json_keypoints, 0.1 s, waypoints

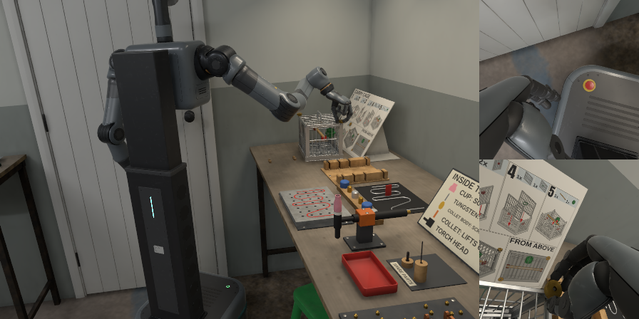R 502 -583 1014, 0 0 -100, 1 -100 0, 18, tips 14 29 123, 25 66 125, 6 60 123, -14 43 56. L 71 199 540, -40 -64 -65, -47 -47 75, 96, tips 17 13 122, 29 -106 123, 6 -107 125, -18 -107 121. Base. Camera -1239 -908 1440, 85 42 -32, 42 -91 -7
{"right": {"points": [501.2, -582.8, 1134.3, 501.4, -564.1, 1014.3, 501.7, -601.7, 1014.3], "thumb": [14.3, 28.7, 123.4], "index": [25.2, 65.6, 125.3], "middle": [5.6, 60.1, 123.2], "ring": [-13.5, 42.6, 56.3]}, "left": {"points": [118.3, 276.8, 618.1, 43.6, 172.0, 583.3, 97.6, 226.7, 496.3], "thumb": [16.9, 12.7, 121.9], "index": [29.1, -106.1, 123.5], "middle": [5.6, -107.0, 124.6], "ring": [-18.0, -107.0, 121.0]}, "base": [0.0, 0.0, 0.000]}

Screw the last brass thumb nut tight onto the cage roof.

{"right": {"points": [502.1, -582.6, 1137.8, 502.4, -563.6, 1017.8, 502.6, -601.7, 1017.8], "thumb": [14.5, 28.7, 123.4], "index": [25.1, 66.9, 125.4], "middle": [5.6, 61.5, 123.2], "ring": [-13.4, 42.1, 56.4]}, "left": {"points": [118.7, 277.3, 618.2, 44.0, 172.6, 583.4, 98.0, 227.2, 496.4], "middle": [5.6, -106.9, 124.6]}, "base": [-0.1, 0.0, 0.000]}
